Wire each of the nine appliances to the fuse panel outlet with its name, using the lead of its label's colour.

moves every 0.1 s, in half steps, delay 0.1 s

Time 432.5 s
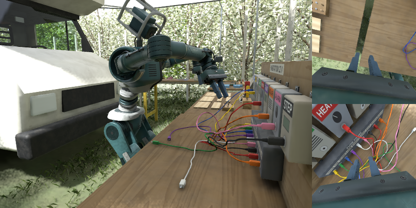C511 R573540476529582451414500449028e504489450 L581540634519598493467500406028e526499696

R438524406502526502500
R438524406502524502500
R438524408502524502500e427516475
R440522408502526500500e429512481
R440522408500526500500e431514485
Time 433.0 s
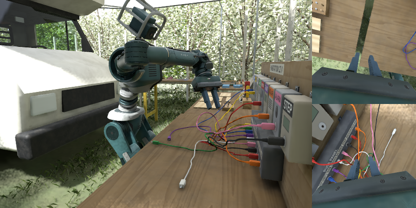C511 R555548448515584448404500473028e479495439 L581540634520598493467500406028e526499696

R440522408502524502500e434516489
R440524408502526502500
R440524408502526500500
R438524408502524500500
R438524408502526500500
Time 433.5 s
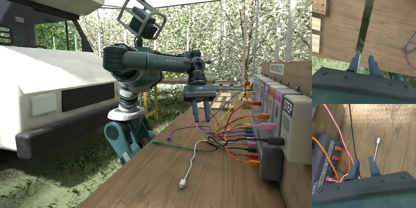C511 R538554422502585447400500497028e462499437 L581540634519598493467500406028e526499696

R443528412502526500500
R447542418502524500500
R451560428502524500500
R464578449502524500500
R479586471502522500500e522508497
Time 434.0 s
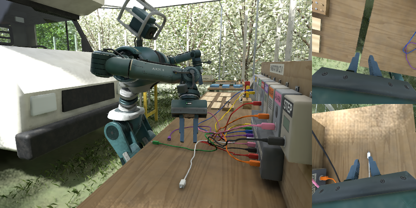C511 R525564402490586450402500519028e456502437 L581540634520598493467500406028e526499696

R492570488500518498500e528506497
R496548498500512498500e524504497
R498526502e512504500
hold
R502500500500500500500
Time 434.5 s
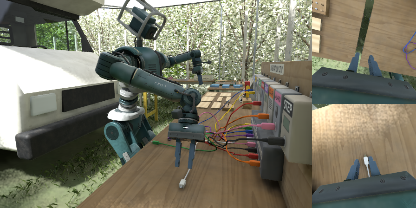C511 R521580398484587453405500532028e462504437 L581540634519598493467500406028e526499696

hold
hold
hold
R494536504500502500500
R490568506500504500500
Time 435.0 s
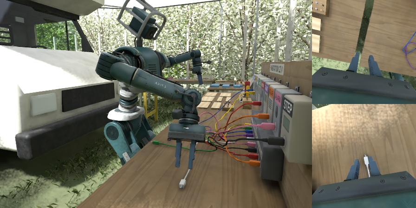C511 R522581398484587453405500533028e462504437 L581540634520598493467500406028e526499696

R492570504
R496550502
R498526502
R500508500
hold
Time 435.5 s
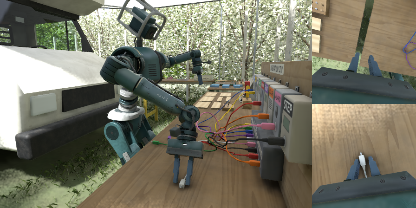C511 R520594399483586453406500534028e466508437 L581540634520598493467500406028e526499696

R500506500502500500472
hold
R502506500
hold
hold
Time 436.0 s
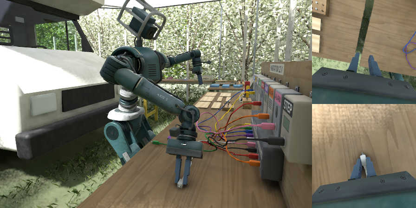C511 R520594399482587453406499534014e466508437 L581540634520598493467500406028e526499696

hold
R504480500
R504452506
R501420518500494500500
R501402532500486500500
R502398544500478500500
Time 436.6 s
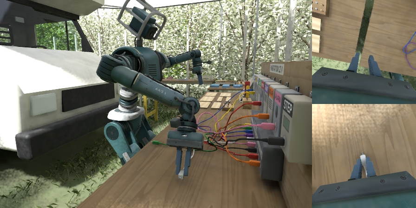C511 R520584401484587453405500532014e461505437 L581540634519598493467500406028e526499696

R506402554500472500500
R512410564500470500500
R521422573500470502500
R531434583500470502500
R539448589500470502500
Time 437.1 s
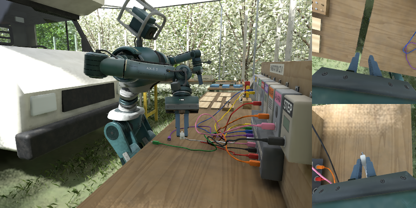C511 R523559416497587451400501508014e450502438 L581540634520598493467500406028e526499696

R546458594500470500500e536482497
R550466598502470500500e548474496
R550470598502470500500
R550472596502470500500
R550474596502470500500
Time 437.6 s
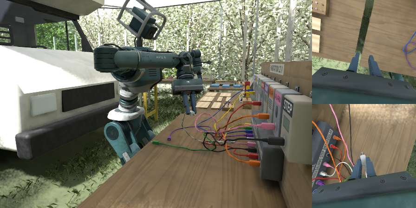C511 R535548442510587452402500479014e461497437 L581540634519598493467500406028e526499696

R550474598500468500500
R552472600500468500500e583470515
R554474596502470500500e581470519
R558478594502470500500e583474525
R566480592502470500500e587472535
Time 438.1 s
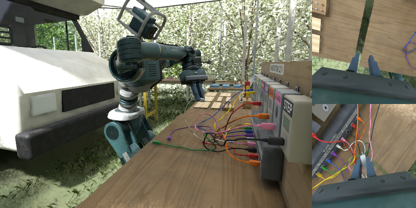C511 R549540469523587457412500452014e482491440 L581540634520598493467500406028e526499696

R571484585500470500500
R577488583500468500500
R585494579502468500500
R589498573502470500500
R593502568500470498500e568498551
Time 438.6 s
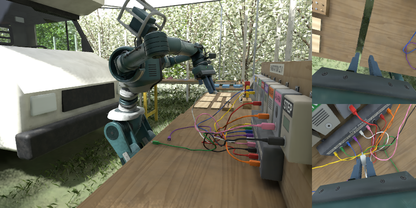C511 R569536493534588466430500429014e505486451 L581540634520598493467500406028e526499696

R595504566500470498500e562500552
R596506560502468498500e558506554
R600512554502468500500
R598518538500470500500
R593522524500474498500
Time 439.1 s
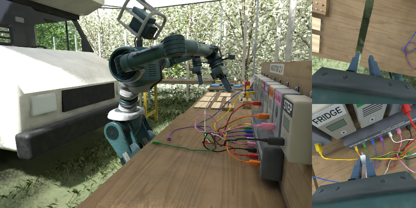C511 R595538510542588477453500412014e522487466 L581540634520598493467500406028e526499696

R572520509500482498500
R548516498500490498500
R524508495
R508504496
hold
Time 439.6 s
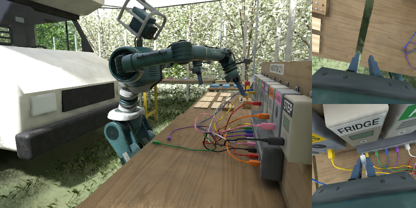C511 R611542514545588484466500406014e529492474 L581540634520598493467500406028e526499696

hold
hold
hold
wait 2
R506498494
R511498486500500498500
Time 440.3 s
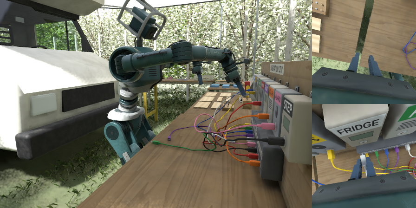C511 R611543514545588483466500406014e529492474 L581540634520598493467500406028e526499696

R513498483
R513498481500502498500
R515500485
R518502489e504498508
R518504493e506500510
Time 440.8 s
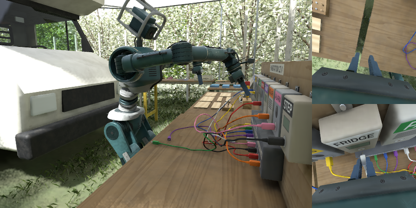C511 R615542509546587483465500406014e529493474 L581540634520598493467500406028e526499696

R516504493e504500508
R514504495
R514504493
R514502493
hold
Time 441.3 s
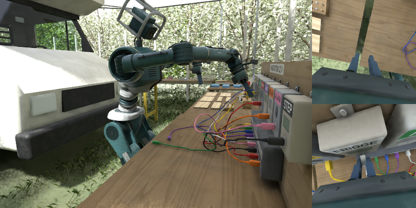C511 R618543509545588484465500406014e530493477 L581540634520598493467500406028e526499696

hold
R514502491498500492500
R520504489496500488500
R524506489495500486500
R524506489496500488500
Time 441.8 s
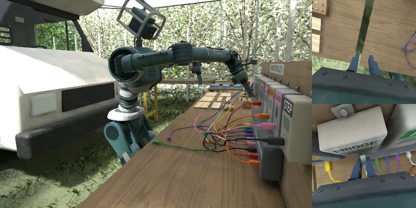C511 R619544508548586482466500406014e530493476 L581539634520598493467500406028e526499696

R518504491498500496500
R518504491500500500500
R518502491502500506500
R518502491504500508500
R518502491502500504500
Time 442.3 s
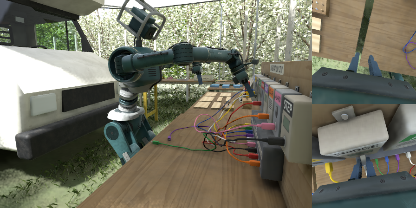C511 R620543508545588483466500406014e531494477 L581539634520598493467500406028e526499696

hold
hold
R520504491498500492500
R522504489498500488500
R522504489500500494500
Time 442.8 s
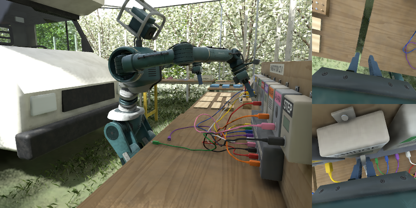C511 R620544508545588483466500406014e531494478 L581539634520598493467500406028e526499696

R522502489500502500500
hold
R522502489500500496500
hold
hold
R510502494
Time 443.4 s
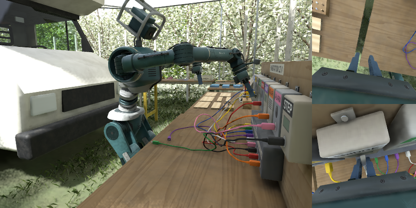C511 R620543508543589484466500406014e532494479 L581539634520598493467500406028e526499696

R498502498
R496500500
hold
hold
hold
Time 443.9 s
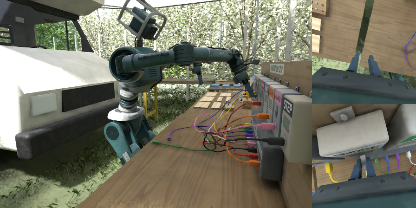C511 R620544508545588484466500406014e531494477 L582540634519598493467500406028e526499696

R498500500500500500514
hold
R500500500
hold
hold
hold
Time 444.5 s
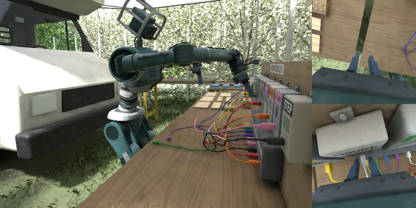C511 R620544508545588484466500406028e531494477 L581540634519598493467500406028e526499696

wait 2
R484482505
R468462511500498500500
R459444518500484500500e477464473
R453438520500466500500
R447444518500456500500
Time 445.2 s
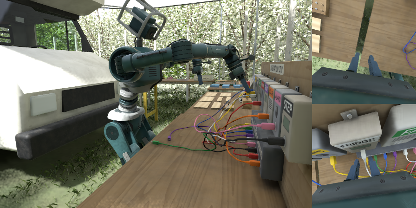C511 R614536510546588486470500404028e528490473 L581540634519598493467500406028e526499696

R441458514500450500500
R432482505500448500500
R426506495500448500500
R425524487500448500500e436524438
R427530485500448500500e436528444
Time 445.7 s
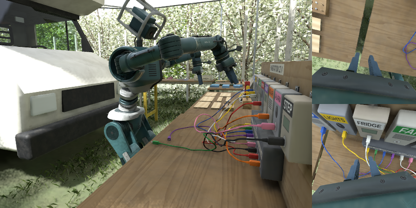C511 R595529512547588510521500402028e511490455 L581540634519598493467500406028e526499696

R427536487500448500500e436532450
R429536487500448500500e434528457
R429536485500448500500
R427534483500448500500
R427534483500448500500
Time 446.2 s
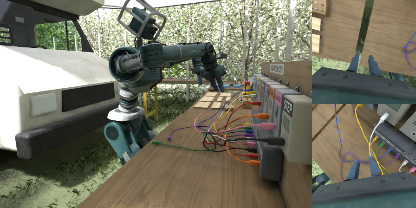C511 R577538508539587530561500421028e497497445 L581540634519598493467500406028e526499696

R427536483500448500500
R425536483500448500500
R425534483500446500500
R427534481500446500500
R425536481500448500500
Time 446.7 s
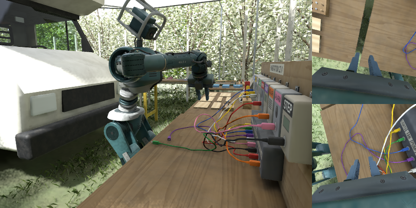C511 R556547504520587545591500459028e481504439 L581540634520598493467500406028e526499696

R425536481500448500500e460506494
R425534481500448500500
R425534479500448500500
R425536479500448500500
R425536479500448500500
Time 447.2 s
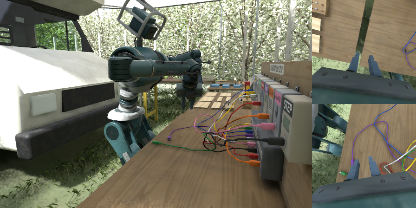C511 R536556498496587550600500507028e470506437 L581540634519598493467500406028e526499696

R423536477500446500500
R425536475500446500500
R427536477500448500500
R429538477500448500500
R431542477498448500500
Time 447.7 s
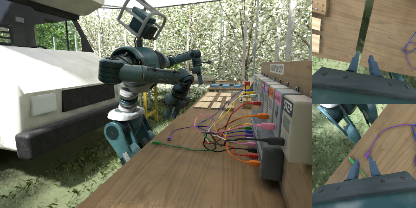C511 R513567491471586541582500558028e461509437 L581540634519598493467500406028e526499696

R439546478498450500500
R451548480500456500500
R472542489500466500500
R488532494500476500500e516504499
R498516498500488500500
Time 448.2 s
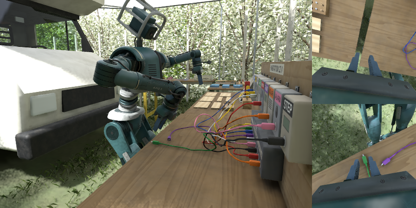C511 R501578486458586527554500584028e460511438 L581540634520598493467500406028e526499696

hold
R500500500
hold
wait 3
R498536504500498500500
R496570508500496500500
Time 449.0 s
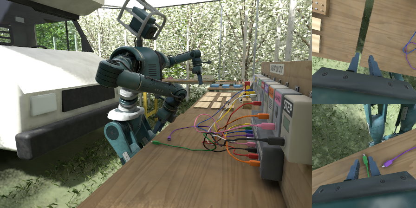C511 R500580486456586525550500587028e461510438 L581540634519598493467500406028e526499696

R496570506
R500552502
R500528500
hold
hold
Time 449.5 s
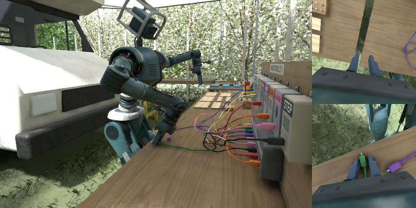C511 R500594487456586524548500588028e465516438 L581540634520598493467500406028e526499696

R500504500500500498472
hold
hold
hold
hold
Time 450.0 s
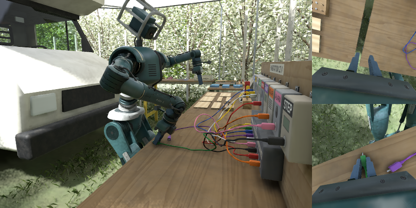C511 R500594487456587523548501588014e465515438 L581540634520598493467500406028e526499696

hold
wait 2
R502482502
R504456504
R510430504500510500500
R518420503500520502500
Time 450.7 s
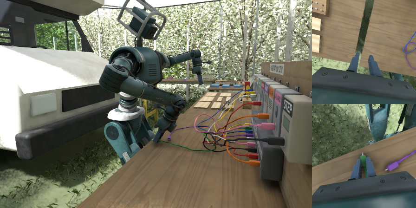C511 R500590487457587524548500588014e464514438 L581540634519598493467500406028e526499696

R524424505502534502500
R530434507502546502500
R534440507500550502500
R538442509500550500500
R544446510500550500500
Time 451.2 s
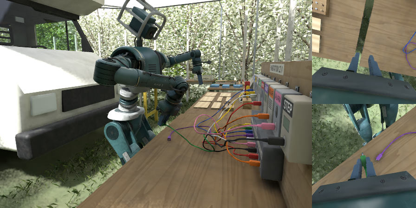C511 R508569489468586539578500563014e458508437 L581540634520598493467500406028e526499696

R548450510502552500500
R554454510502552500500
R556458510502550500500
R559462512500550500500e512488498
R561466512500550500500
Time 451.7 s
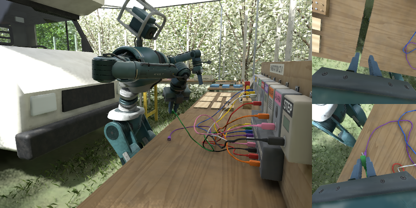C511 R521557492488586549597500524014e457506437 L581540634520598493467500406028e526499696

R562468512502550500500
R562470512502550500500
R564470511500552500500
R564470511500552500500
R566472509500552500500
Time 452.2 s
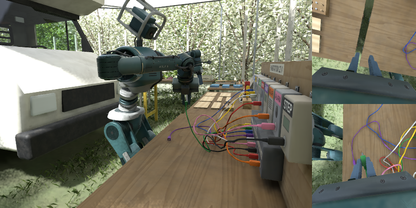C511 R538548495512586549597500477014e463504437 L581540634520598493467500406028e526499696

R566474507502552500500
R566476505502550500500e540486502 Le498500500
R568478503500550500500e544480504
R568480501500552500500e548486506
R568484499502552500500e552490510
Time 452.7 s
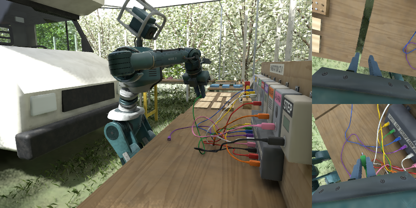C511 R558541497535586537572500431014e476501438 L581540634520598493467500406028e526499696

R570488495502552500500
R568492493500552500500
R568498491500552500500
R568500487500552500500
R567504483500550500500
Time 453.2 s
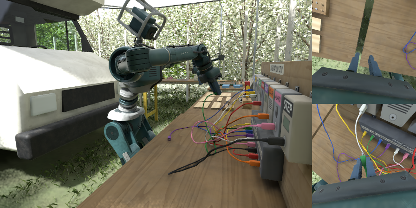C511 R575538496548586519536500407014e489499441 L581540634520598493467500406028e526499696

R567506483500550500500
R565510481500552500500e561490532
R561512480500552500500
R557514478500548498500
R551518478500542500500
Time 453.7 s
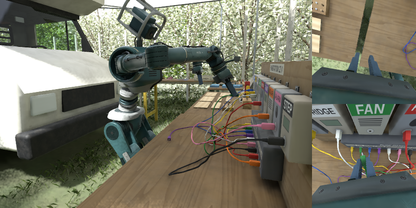C511 R595541491551586492484500401014e508497451 L581540634520598493467500406028e526499696

R541516482500528500500
R530510487500516500500
R516504493
hold
R500500500
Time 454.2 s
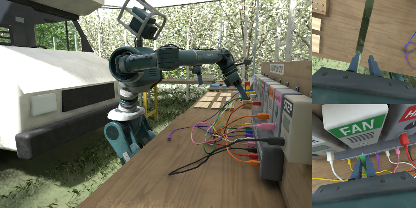C511 R603544487548586482465500406014e514498456 L581540634520598493467500406028e526499696

hold
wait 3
R504498496
R510496490500500498500
R513496485
R515496483
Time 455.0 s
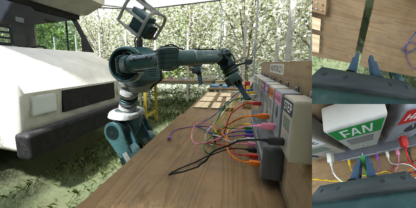C511 R604543486549585482466500406014e514498456 L581540634520598493467500406028e526499696

R516498487
R516502489
R516504493
R516504493500502498500
R516504493
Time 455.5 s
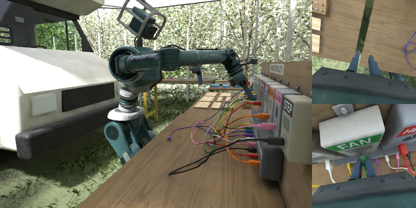C511 R608543483549585482466500406014e515499457 L581540634520598493467500406028e526499696

R518504493
hold
R514502493
Re502494502
hold
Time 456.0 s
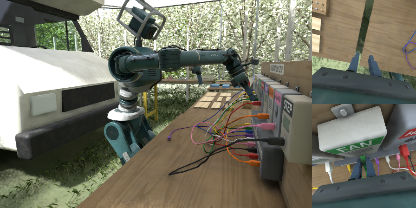C511 R609544483548586482465500406014e516499458 L581540634520598493467500406028e526499696

hold
R518504493498500492500
R524504491496500488500
R526504491495500486500
R526506491496498488500
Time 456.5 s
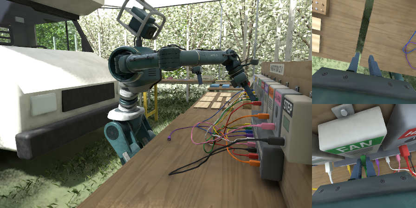C511 R610544482551584481465500406014e516499458 L581539634520598493467500406028e526499696

R526504491498498492500
R526504491500500500500
R526502491502500506500
R524502491504500506500
R522504491502500502500
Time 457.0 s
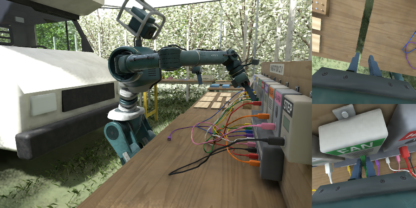C511 R610544482549585481465499406014e517498459 L581539634520598493467500406028e526499696

hold
hold
R510502498500500494500
R498502502
R496502502
